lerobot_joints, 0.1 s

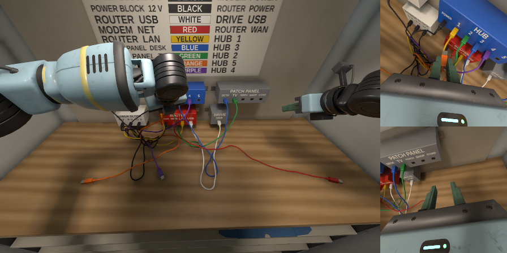R joints 148 70 -118 116 65 -51 52, 586 -350 222, 76 8 -64, 9 -100 -1, 34. L joints 129 19 -95 96 64 -95 100, 597 96 210, 59 26 -76, 42 -91 1, 14. Torso joints 427. Base. Head 0 40. Camera 188 0 475, 76 0 -64, 0 -100 0
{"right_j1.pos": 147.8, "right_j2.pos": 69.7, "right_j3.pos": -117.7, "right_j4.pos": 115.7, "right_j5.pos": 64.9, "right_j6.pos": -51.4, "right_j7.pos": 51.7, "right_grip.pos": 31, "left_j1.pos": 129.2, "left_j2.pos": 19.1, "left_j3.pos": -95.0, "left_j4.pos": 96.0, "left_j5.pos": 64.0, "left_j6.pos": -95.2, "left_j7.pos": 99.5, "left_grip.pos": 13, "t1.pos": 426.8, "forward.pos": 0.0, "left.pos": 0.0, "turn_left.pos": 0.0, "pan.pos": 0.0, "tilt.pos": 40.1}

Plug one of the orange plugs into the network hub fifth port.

{"right_j1.pos": 147.9, "right_j2.pos": 69.8, "right_j3.pos": -117.6, "right_j4.pos": 115.8, "right_j5.pos": 65.0, "right_j6.pos": -51.5, "right_j7.pos": 51.7, "right_grip.pos": 31, "left_j1.pos": 129.2, "left_j2.pos": 18.2, "left_j3.pos": -94.6, "left_j4.pos": 96.3, "left_j5.pos": 63.2, "left_j6.pos": -94.0, "left_j7.pos": 99.1, "left_grip.pos": 0, "t1.pos": 426.5, "forward.pos": 0.0, "left.pos": 0.0, "turn_left.pos": 0.0, "pan.pos": 0.0, "tilt.pos": 40.1}
